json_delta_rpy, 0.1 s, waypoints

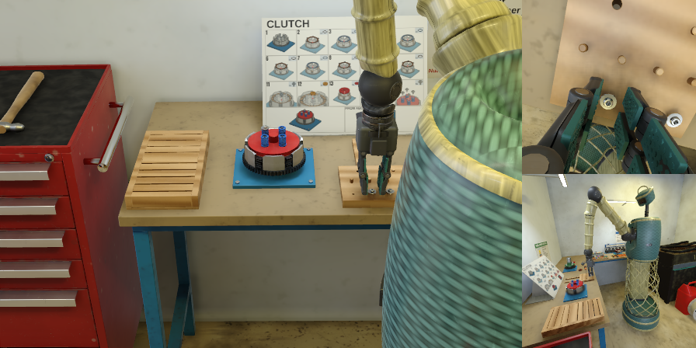R 335 -623 51, 1 1 -100, -95 -32 -1, 25. Base. Camera 103 688 895, 30 -80 -53, -94 -34 -3

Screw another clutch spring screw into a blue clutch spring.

{"arm": {"position": {"x": 0.5, "y": 0.5, "z": -10.8}, "rotation": {"roll": 0.0, "pitch": -0.1, "yaw": -0.2}}, "base": {"forward": 0.1, "left": 0.0, "turn_left": 0.0}}
